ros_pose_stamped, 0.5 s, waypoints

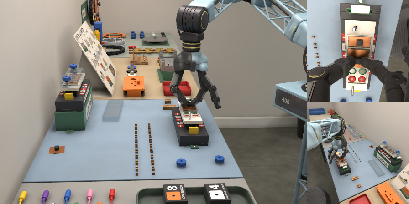R 447 -225 104, 1 0 -100, -94 35 -1, 8, tips 0 -17 176, 30 95 176, 0 15 178, -30 94 176. Camera 1043 862 558, -37 -86 -35, -92 39 0
pose: {position: {x: 0.4471, y: -0.2251, z: 0.1041}, orientation: {x: -0.570, y: 0.821, z: -0.002, w: 0.002}}
gripper: {position: 0.0082}
thumb: {thumb_x: 0.0000, thumb_y: -0.0167, thumb_z: 0.1755}
index: {index_x: 0.0303, index_y: 0.0949, index_z: 0.1764}
middle: {middle_x: 0.0000, middle_y: 0.0148, middle_z: 0.1778}
ring: {ring_x: -0.0303, ring_y: 0.0941, ring_z: 0.1764}

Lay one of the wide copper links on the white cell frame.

pose: {position: {x: 0.4453, y: -0.2242, z: 0.1000}, orientation: {x: -0.570, y: 0.822, z: -0.001, w: 0.002}}
gripper: {position: 0.0000}
thumb: {thumb_x: 0.0000, thumb_y: -0.0103, thumb_z: 0.1731}
index: {index_x: 0.0303, index_y: 0.0948, index_z: 0.1765}
middle: {middle_x: 0.0000, middle_y: 0.0060, middle_z: 0.1745}
ring: {ring_x: -0.0303, ring_y: 0.0945, ring_z: 0.1764}
